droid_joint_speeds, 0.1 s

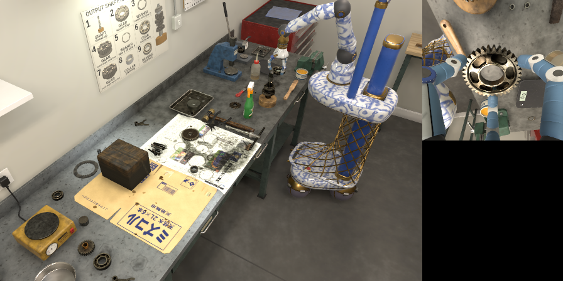R joints -76 23 -56 117 25 52 46, 399 187 173, 0 0 -100, 77 -64 0, 81, tips 0 -49 147, 41 24 147, -42 24 146. Torso joints 585. Base. Camera -318 2015 1248, 42 -63 -66, -83 -56 1

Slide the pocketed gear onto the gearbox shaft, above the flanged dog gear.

[-0.24, -0.18, 0.03, -0.47, -0.29, 0.52, 0.16, 0.54, 0.000, 0.000, 0.000, 0.000, 0.000, 0.000, 0.000, 0.000, 0.000, 0.000, 0.000, 0.000, 0.00]
